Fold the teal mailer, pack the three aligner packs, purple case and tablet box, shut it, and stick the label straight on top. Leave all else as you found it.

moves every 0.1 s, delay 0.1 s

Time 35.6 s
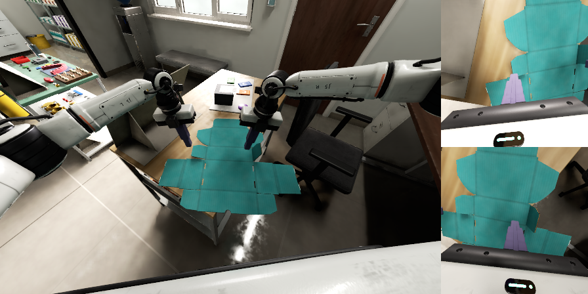C550 R527616345485599502599515495000e597526300 L468616349516599499599484494000e413552287 E493550

R549501468499500494500 L518503468502500496500
R549506467498500495500 L521511472504500495500
R547509468499500495500e532501471 L523516475505500495500
R544518470e530505470 L524519477505499495500
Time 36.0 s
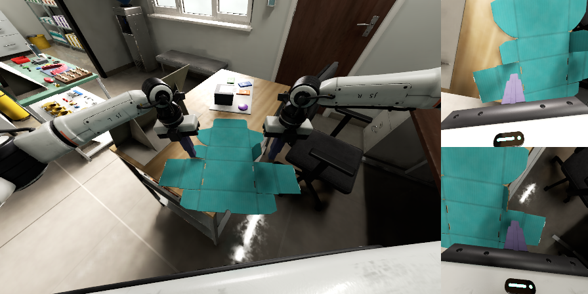C550 R552615331497600501600503495000e612525289 L476616334520598504598480494000e405555282 E493550

R538524475 L523518479505499495500
R524518485499500499500 L514511487503500497500
hold
hold
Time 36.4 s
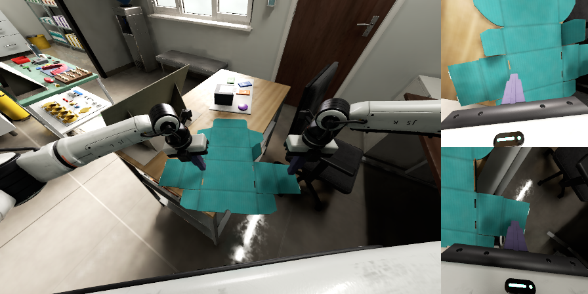C550 R567623321499600501600501495000e623528278 L484623325525596510597475493000e403561279 E493550

hold
R500500500
hold
L500500500
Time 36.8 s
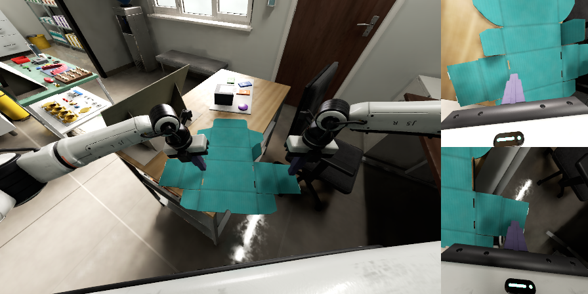C550 R567623320500600500600500495000e623528278 L484623325526596510597475493000e403561279 E493550

hold
hold
hold
L500501500
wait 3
L512503507
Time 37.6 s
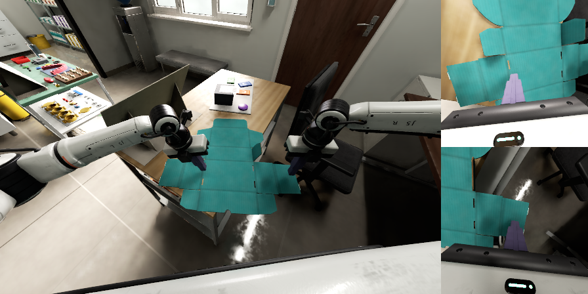C550 R567623320500600500600500495000e623528278 L484623325526596510597475493000e403561279 E493550

L524507513
L529508515
L528509515
L523513512
